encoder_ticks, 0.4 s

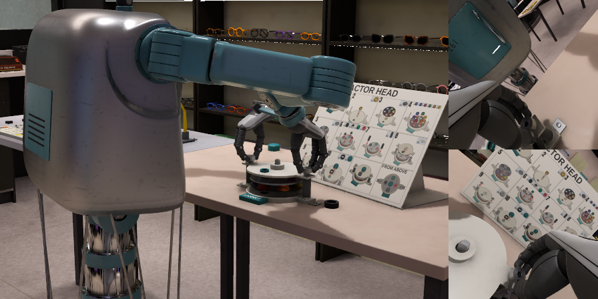R joints 85 45 -98 124 38 -78 89, 460 -156 949, -1 0 -100, 100 -3 -1, 18, tips 16 29 124, 23 63 125, 7 63 125. L joints 88 6 -97 63 120 -97 -120, 420 31 948, 0 -2 -100, 100 6 0, 18, tips 16 -31 124, 23 -64 124, 6 -64 125. Torso joints 342. Base. Camera -569 -1442 1340, 51 83 -21, 85 -52 0
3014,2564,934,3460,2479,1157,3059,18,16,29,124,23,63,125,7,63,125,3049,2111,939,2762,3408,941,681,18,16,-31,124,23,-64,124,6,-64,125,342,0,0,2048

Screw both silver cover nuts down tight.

2995,2504,959,3439,2486,1011,3210,22,16,27,124,24,64,125,6,64,125,3056,2060,925,2732,3364,865,545,21,16,-29,124,23,-65,124,6,-65,125,342,0,0,2048
